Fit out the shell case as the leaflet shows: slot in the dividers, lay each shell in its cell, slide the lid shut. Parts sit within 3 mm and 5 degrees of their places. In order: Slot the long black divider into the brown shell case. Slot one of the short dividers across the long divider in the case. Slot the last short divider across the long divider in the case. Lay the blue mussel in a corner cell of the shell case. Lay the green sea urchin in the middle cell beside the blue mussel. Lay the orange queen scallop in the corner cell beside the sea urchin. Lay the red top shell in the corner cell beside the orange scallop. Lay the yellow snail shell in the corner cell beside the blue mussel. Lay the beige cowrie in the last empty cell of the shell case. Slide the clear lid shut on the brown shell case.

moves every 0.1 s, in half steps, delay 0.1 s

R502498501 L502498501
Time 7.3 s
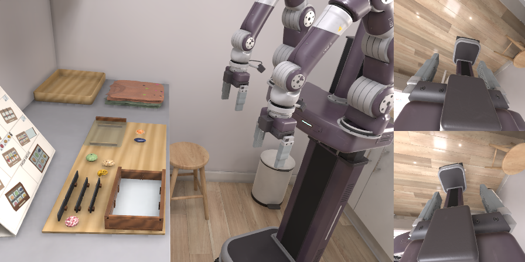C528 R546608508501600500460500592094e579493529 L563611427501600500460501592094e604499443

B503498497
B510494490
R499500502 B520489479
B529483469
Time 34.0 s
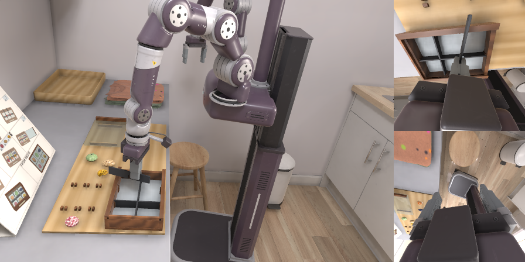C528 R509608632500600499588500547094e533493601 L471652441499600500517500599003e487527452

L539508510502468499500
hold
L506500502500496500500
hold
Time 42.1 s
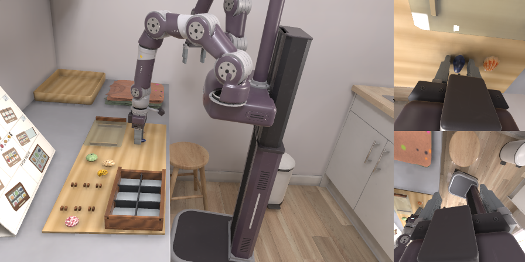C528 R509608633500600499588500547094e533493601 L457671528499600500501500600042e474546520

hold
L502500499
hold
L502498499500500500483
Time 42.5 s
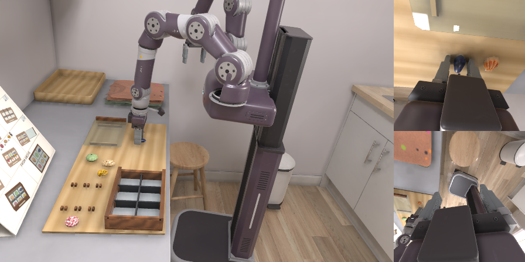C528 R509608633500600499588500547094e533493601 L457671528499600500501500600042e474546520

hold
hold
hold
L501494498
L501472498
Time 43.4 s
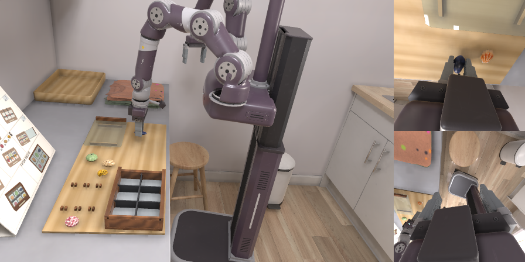C528 R509608633500600499588500547094e533493601 L457660527499600500503500600027e477537518

L506460413498550499500
L509472389498562499500
L509480380498566499500
L509490378498568499500
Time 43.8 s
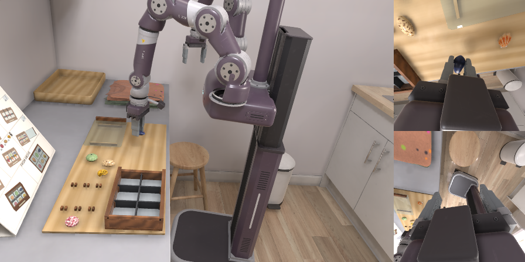C528 R509608633500600499588500547094e533493601 L458652509500600501537499593027e478528506

L512498377498568501500
L512504377498568501500
L509506378498568501500
L509508378496566499500
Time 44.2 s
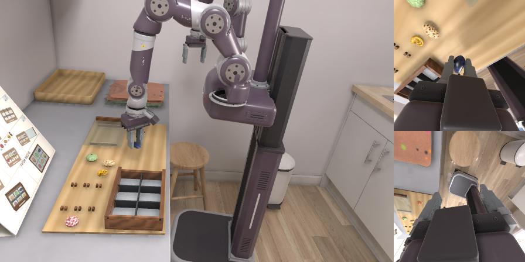C528 R509608633500600499588500547094e533493601 L460652485499600501576499564027e477526488

L511510381496564499500
L511514395498558501500
L508516413498548501500
L509516428498540499500
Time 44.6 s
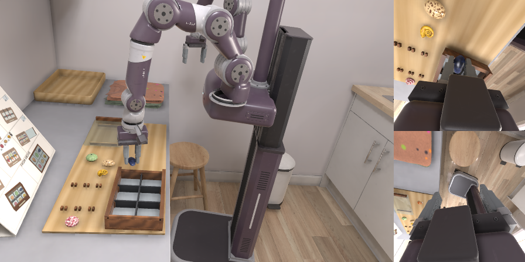C528 R509608632500600499588500547094e533493601 L462655463500600502597500526027e479529470

L507514442498534499500
L505510464499522502500
L504504486
hold
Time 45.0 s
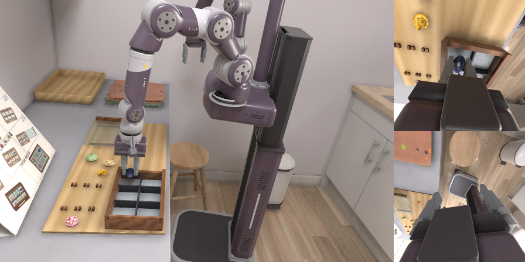C528 R509608632500600499588500547094e533493601 L463658453500600502600500506027e480532461

L502498501498500499500
hold
hold
L501516498
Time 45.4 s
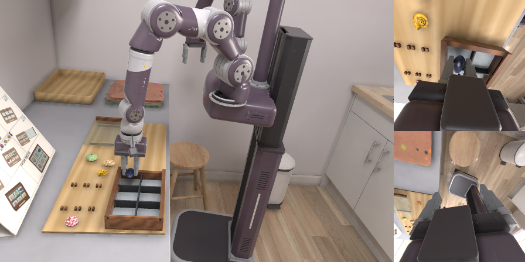C528 R509608632500600499588500547094e533493601 L463657453500600501600500506027e480532461

L501534498
L502544501
L502542501
L502534501
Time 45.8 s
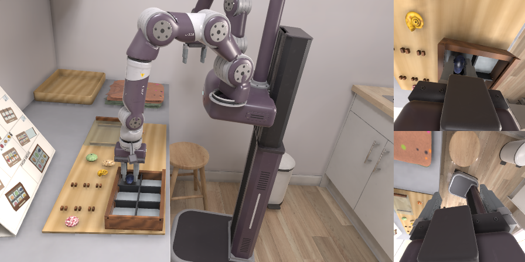C528 R509608632500600499588500547094e533493601 L462665453500600501600500506027e478538459

L502522501
L502508501
hold
hold
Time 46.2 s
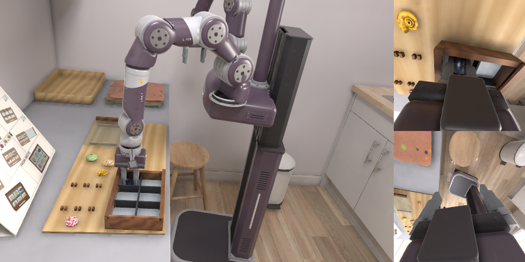C528 R509608632500600499588500547094e533493601 L463669453500600501600500506027e476543459

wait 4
L501500502500502500506
hold
L500498500
hold
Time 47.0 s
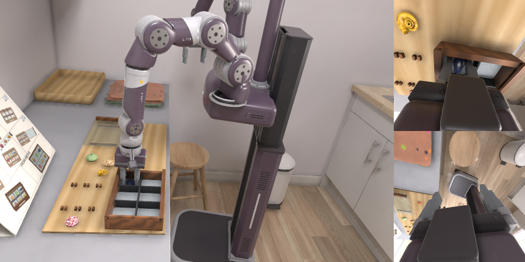C528 R509608632500600499588500547094e533493601 L463669453500600501600500505033e476543459

L502484499
L502460501
L499438502500498500500
L496432507
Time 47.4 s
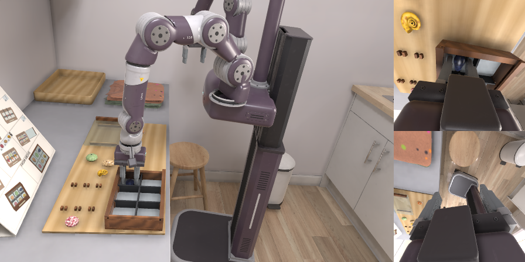C528 R509608632500600499588500547094e533493601 L462665453500600501600500506033e477539459

L477442523500494500500
L447458546500488500500
L424474567501482498500
L416484575501482498500
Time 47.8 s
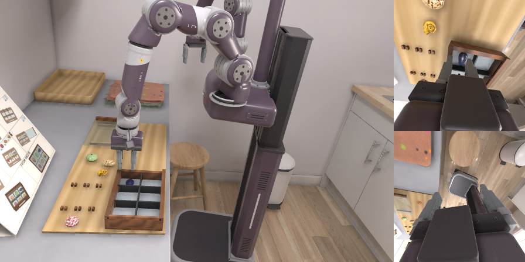C528 R509608632500600499588500547094e533493601 L457654457499600501599501510033e479530466

L414490577500482500500
L413496579500480500500
L411502578501478502500
L413506579501478502500
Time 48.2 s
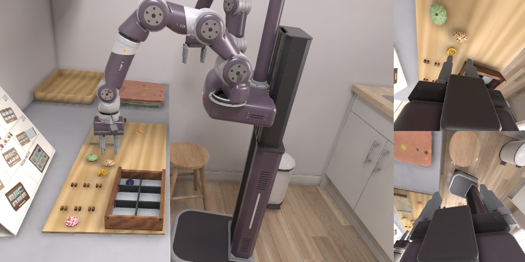C528 R509608633500600499588500547094e533493601 L438651472501600499597499524033e472533478

L422508570502480501500
L435510557502484501500
L457508538503490503500
L481502518
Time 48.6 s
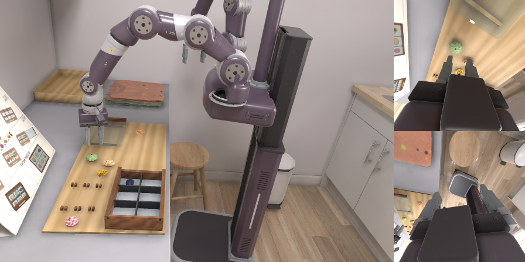C528 R509608633500600499588500547094e533493601 L422653486501600499593499538033e466541488

L495498503501498502500
hold
hold
L502500501
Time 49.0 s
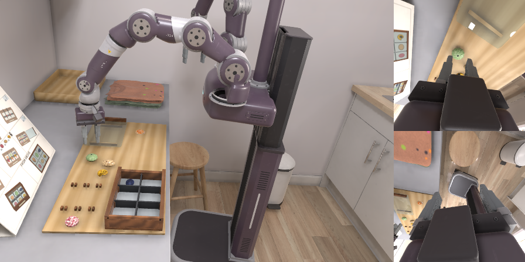C528 R509608633500600499588500547094e533493601 L419654489500600500592500540033e465543489

hold
hold
hold
L502500499
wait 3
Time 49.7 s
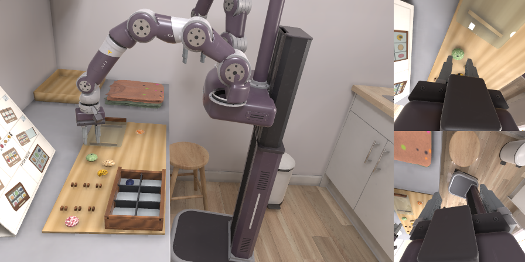C528 R509608633500600499588500547094e533493601 L419654489500600500592500540033e465543489

L503524490500498500523
L503552482500494500500
L502564484
L503558490
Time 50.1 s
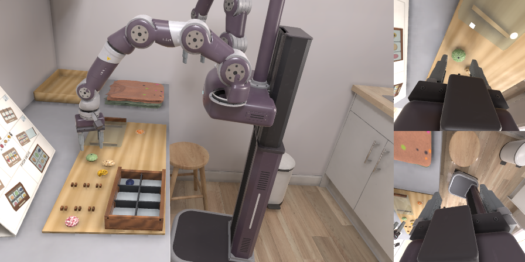C528 R509608633500600499588500547094e533493601 L420661487500600500591500542056e464547488

L503546497
L502532499
L502516501
hold
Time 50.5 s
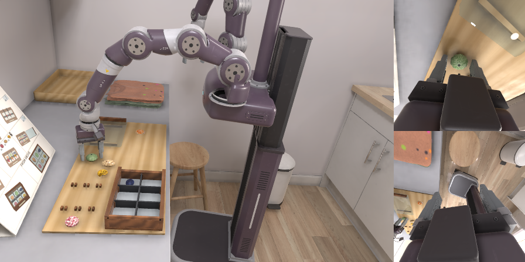C528 R509608633500600499588500547094e533493601 L420670486500600500591500542056e462556487

hold
hold
hold
L501498498
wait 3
L502498499500498500483
hold
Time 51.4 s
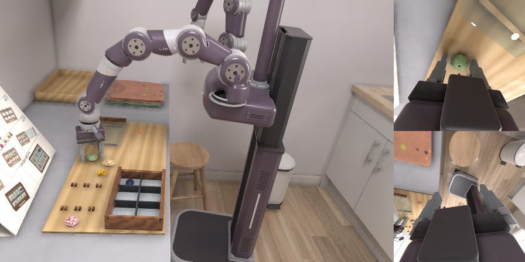C528 R509608633500600499588500547094e533493601 L420670486500600500591500542056e462557487

L500498500500500500500
L500498500
L502482499
L502454499
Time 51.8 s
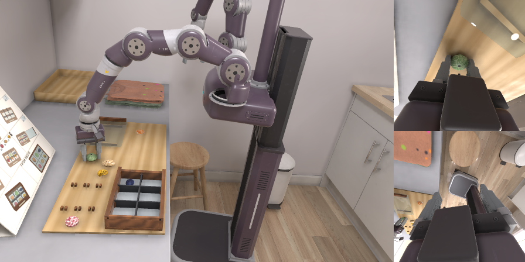C528 R509608633500600499588500547094e533493601 L419670486500600500590500543041e462557487

L505434495500498500500
L511428490500494500500
L527436470500480500500
L551452439501460498500
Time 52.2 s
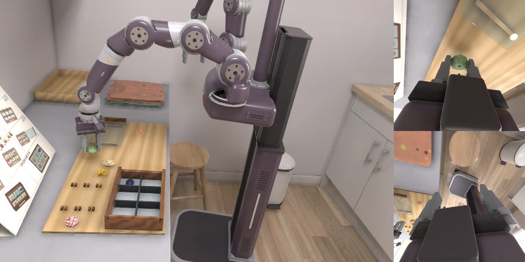C528 R509608633500600499588500547094e533493601 L420659485500600500590500544041e464546486

L570468413501446498500
L577478402501440498500
L582490402501438498500
L582500402501436498500
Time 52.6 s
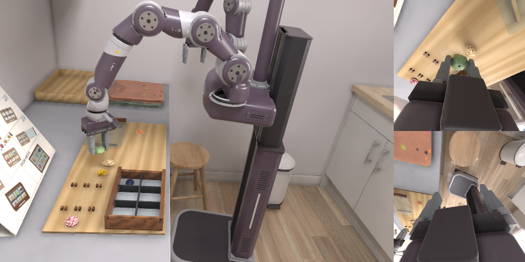C528 R509608633500600499588500547094e533493601 L433651470500600500570500572041e471535476

L581506403498436499500
L581506403498438499500
L575510410499442498500
L568514421499450498500
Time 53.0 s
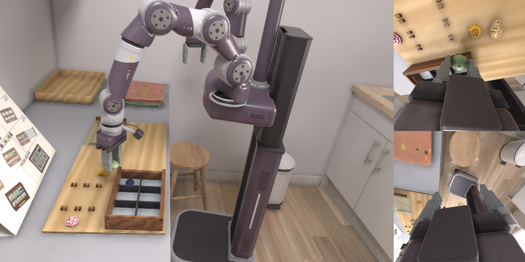C528 R509608632500600499588500547094e533493601 L449652450499600500531500595041e478531462

L555516432499458498500
L548518444501464498500
L535514462501474498500
L517506482498486499500
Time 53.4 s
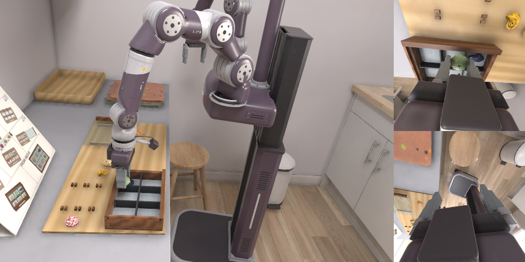C528 R509608632500600499588500547094e533493601 L461656436500600501500499600041e483533451

hold
hold
L502516499
L505534497
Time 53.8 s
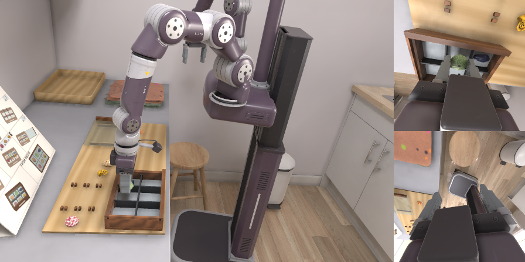C528 R509608632500600499588500547094e533493601 L464656434501600500494500600041e484534449

L505544497
L502542499
L502534501498500499500
L502522501
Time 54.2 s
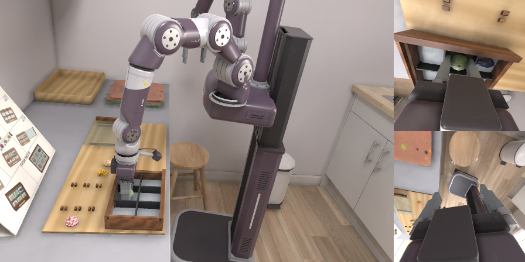C528 R509608632500600499588500547094e533493601 L464665433501600500494500600041e482541447

hold
hold
hold
L502500501500500500505
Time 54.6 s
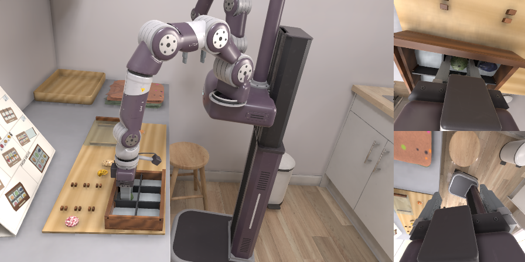C528 R509608632500600499588500547094e533493601 L464668433501600500494500600041e481544447

hold
L500494500
L500470500
L501444502
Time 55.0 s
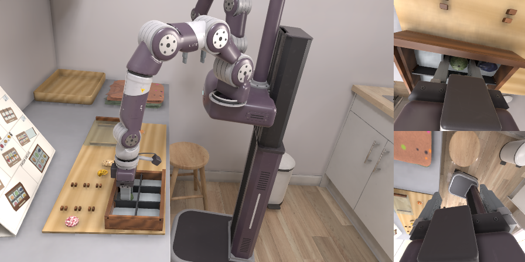C528 R509608632500600499588500547094e533493601 L464668433501600500494500600046e481544447

L502434515
L501440535
L496458571502500501500
L491474603
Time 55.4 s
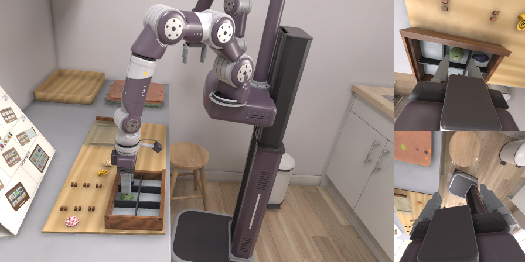C528 R509608632500600499588500547094e533493601 L464656436501600499494501600046e484533451

L491482620
L492484624
L492486624502500501500
L492488624
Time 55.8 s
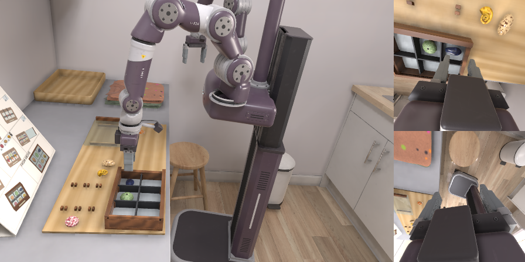C528 R509608632500600499588500547094e533493601 L461652459501600499494501600046e481527467

L492490624
L492494626
L492498626504502501500
L492500626
